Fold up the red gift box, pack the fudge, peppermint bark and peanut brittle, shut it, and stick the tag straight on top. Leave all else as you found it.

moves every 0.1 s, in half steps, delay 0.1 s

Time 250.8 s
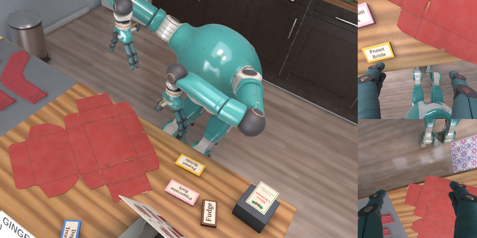C547 R466729546501600500570500429126t500425646i512574647m488574647e442688616 L518748480500600500429500570126t500575645i512426647m488426647e581701441

hold
R500494500e496504496 L500494500e497506497
R500480500e488508489 L500480500e490510496
R500464500499500501500e484504482 L500464500499500501500e489506497
R501452501e485494481 L500452500e487496499
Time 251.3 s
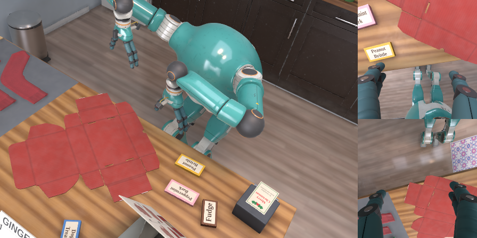C547 R466726546501600500571499429126t500425646i512574647m488574647e441689615 L519745480500600500429500570126t500575645i512426647m488426647e581702441

R501442501e488486478 L500442500e487484502
R500448500e493480482 L500448500e492478503
R500454500501500501500e495476485 L500454500e494474506
R500456500e497476486 L500456500e497474506
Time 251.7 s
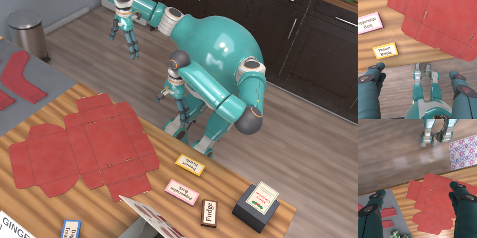C547 R466714546500600499571499429126t500425646i512574647m488574647e439686610 L519733480499600499429500570126t500575645i512426647m488426647e578699441

R499458499e497480486 L500460500e497476506
R499468499e495486487 L500470500e497482506
R499486499e496496490 L499486499e499492504
R499500499501500499500e496506493 L499500499501500499500e499504501
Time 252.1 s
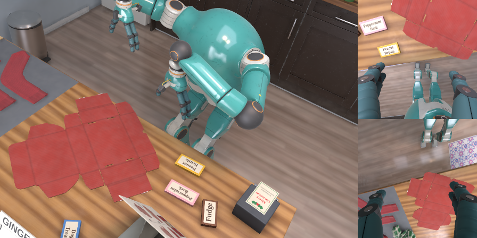C547 R466706546500600499571499429126t500425646i512574647m488574647e438682607 L519725480499600499429500570126t500575645i512426647m488426647e578694443

R499504499
hold
hold
hold
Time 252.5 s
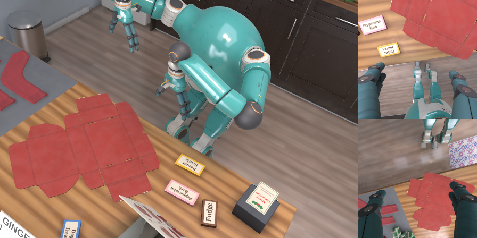C547 R466707546501600500570499429126t500425646i512574647m488574647e437683606 L518726480500600500429500570126t500575645i512426647m488426647e577695443

B504501496
B516502485
B530504472
B536505466
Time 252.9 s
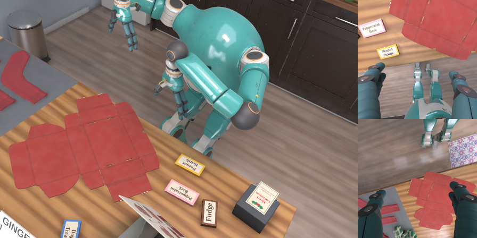C547 R464706547500600500568500427126t500425646i512574647m488574647e436683607 L514725479499600499431500572126t500575645i512426647m488426647e573695441

B532505470
B517503484
hold
hold
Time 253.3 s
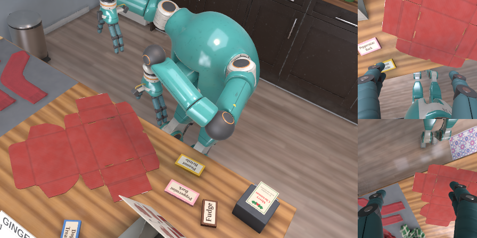C547 R453707544501600500563499422126t500425646i512574647m488574647e431683608 L499727472500600500436500577126t500575645i512426647m488426647e554695431

hold
L497502498
hold
hold
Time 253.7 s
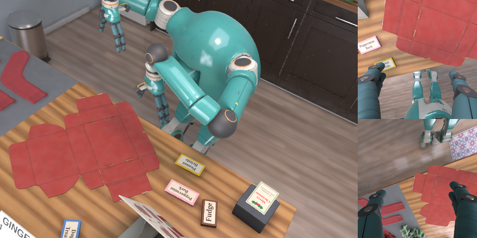C547 R454707545501600500563499423126t500425646i512574647m488574647e432683608 L500726473500600500436500577126t500575645i512426647m488426647e555695431

hold
hold
hold
hold
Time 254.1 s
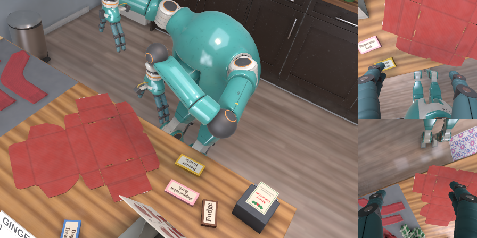C547 R454707545501600500563499423126t500425646i512574647m488574647e432683608 L500726474500600500436500577126t500575645i512426647m488426647e555695431

hold
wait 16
R482524481498502499500t500506500i500494500m500494500e500500503 L479514476502502501500t500493500i500507500m500507500e511496496
R462548460497506498500t500512500i500488500m500488500e500498503 L457528451503506502500t500488500i500512500m500512500e517484495
R454558451497506498500i500489500m500489500e500498500 L447534438504508501500t500488500i500512500m500512500e510488497
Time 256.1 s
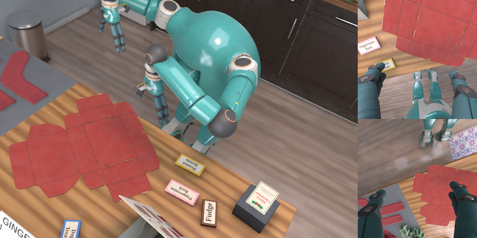C547 R453709543501600500563499422126t500426646i512572647m488572647e432683608 L499727472499600500436500577126t500574646i512428647m488428647e556694431

R456554453496506499500t500510499i500490499m500490499e499498494 L447532438503506502500t500491500i500511500m500511500e497504500
R457554454494506498500t500507500i500489500m500489500e496510486 L449534442505506504500t500493500i500511500m500511500e492518501
R456556453494506498500t500506500i500489500m500489500e492522481 L449534442505508504500t500495500i500511500m500511500
R456556453496506499500t500506500i500488500m500488500 L447534441502508504500t500495500i500511500m500511500
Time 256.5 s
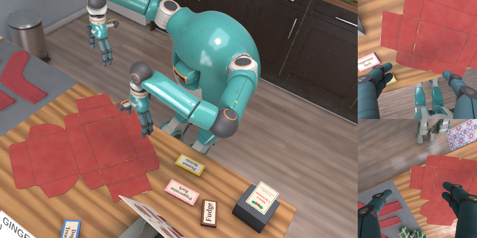C547 R444721533503600497559496419100t500440646i512558647m488558647e431683606 L487734458498600504441496580100t500560646i512443647m488443647e556695431

R456556453496508499500t500506500i500489498m500489498 L447534441502506504500t500494500i500511498m500511498
R456554453496508499500t500507500i500489494m500489494 L447534441503506502500t500492500i500511494m500511494
R456556453496506499500t500508500i500488488m500488488 L447534441503506502500t500491499i500512488m500512488
R456556453494506498500t500509499i500487486m500487486 L447532441502506504500t500491499i500512486m500512486
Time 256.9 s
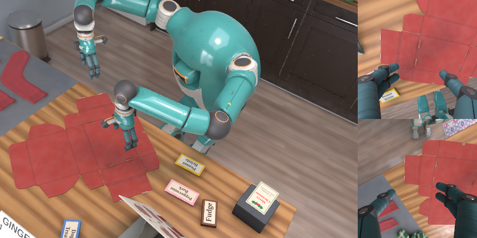C547 R434733523504600494554493416079t500447646i512543645m488543645e430690600 L476742445497600507445493583079t500553646i512457645m488457645e550699433

R456556453494506498500t500509495i500489489m500489489 L447532441503508505500t500491495i500511489m500511489
R457556454496506499500t500509491i500491494m500491494 L447534441503508505500t500491491i500509494m500509494
R459556455496506499500t500509488i500497498m500497498 L447536441502506504500t500491488i500503498m500503498
R464560462496506499500t500512488i500497500m500497500 L454542449502506504500t500489488i500503500m500503500
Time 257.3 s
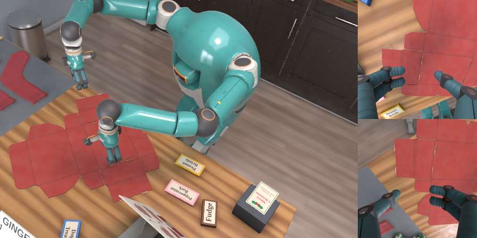C547 R425746512505599491550490414053t500458642i512529631m488529631e429697592 L465749432495599510450489586053t500541642i512471631m488471631e541702438

R469564468496508499500t500510492 L461550456503506502500t500490492
R479572478496508499500t500507497i500499500m500499500 L474564469503506502500t500493498i500501500m500501500
R487578487496506499500t500502503i500494498m500494498 L484574482502506504500t500497503i500507498m500507498
R495570493496504499500t500496502i500499500m500499500 L492572491500506503500t500504502i500501500m500501500
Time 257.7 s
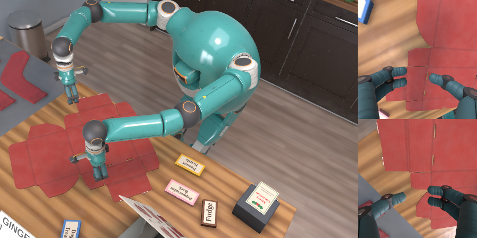C547 R418760505506599488545487412038t500471630i512526631m488526631e429705586 L457760423494599513454486588039t500529630i512474631m488474631e528705448

R500552497496504499500t500502498 L497556498500504503500t500498498
R500532500t500503497i500503501m500503501 L500532500i500497501m500497501
R502512501500502500500 L501510498500500500500
Ri500501500m500501500 L498500499
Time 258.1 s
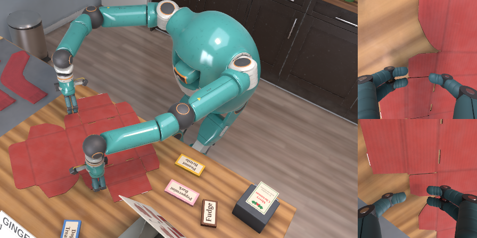C547 R417773505507599486543484411036t500472630i512525630m488525630e429711587 L456773422493599514457484589036t500528630i512475631m488475631e525711451

hold
L499500502
hold
R500500500
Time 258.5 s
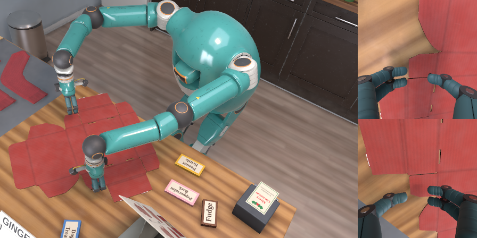C547 R418773505507599486542484411035t500473629i512526631m488526631e429711587 L456772422493599514457485589036t500527629i512474631m488474631e524711452

R500510500 L500510500499500502500
R500522500 L500522500
R500528500 L503528500499500504500
R500528500 L500528500
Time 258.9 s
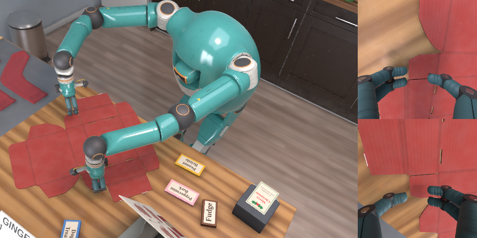C547 R418775505507599486542484411035t500473629i512526631m488526631e429712587 L456775422493599513458485589036t500527629i512474631m488474631e525712451

R500528500 L501528498499500504500
R500528500 L500528503
R499526502 L503526500498500503500
R500520500 L500518500
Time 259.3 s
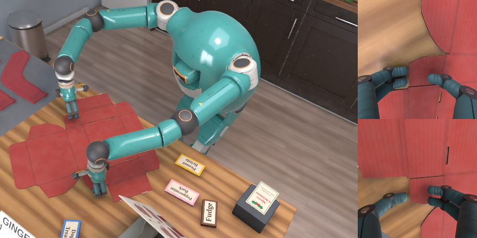C547 R418781505507599486542484411035t500473629i512526631m488526631e430715586 L456781422490599513458484589036t500527629i512474631m488474631e528716449

L500516500
R498504499 L499514502502500501500
hold
Rt500499501 Lm500497503
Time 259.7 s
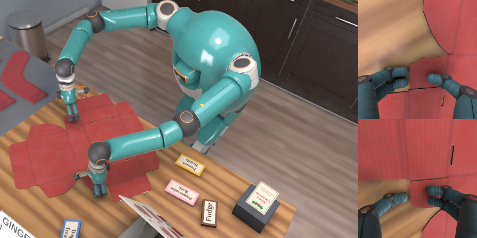C547 R418783505507599486542484411035t500473629i512526631m488526631e430716586 L457782422489599511458485590034t500527629i512475630m488476628e529717448

Li500498501
R498506499e498496499 Li500497502m500496504
R498512499e498498499
Lm500496505
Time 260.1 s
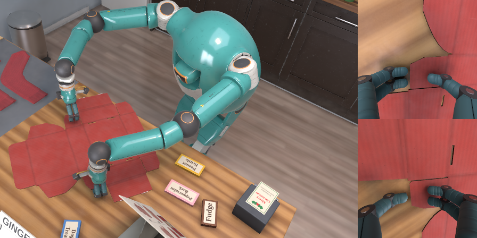C547 R418783505506599486542485411035t500474628i512526631m488526631e430716586 L457782422489599511458485590035t500527629i512475630m488475629e530717447

Rt500498502 Li500497502m500496505
Lm500496505
Rt500498503 Lm500495505
R500510497
R502510494t500497503 L498514506
R504508488t500497503 L494512511
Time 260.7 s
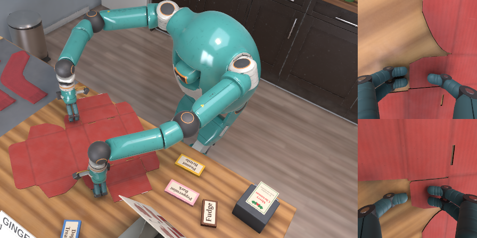C547 R418783505506599486542485411035t500473628i512526631m488526631e430716586 L456781422489599511458485590036t500527629i512474631m488475630e530717447

R505508484t500498503 L493512515m500495504
R508508483t500499503 L491510518
R508506483 L491510518i500501499m500498504
R508506483t500500503 L492508519i500502499m500500504
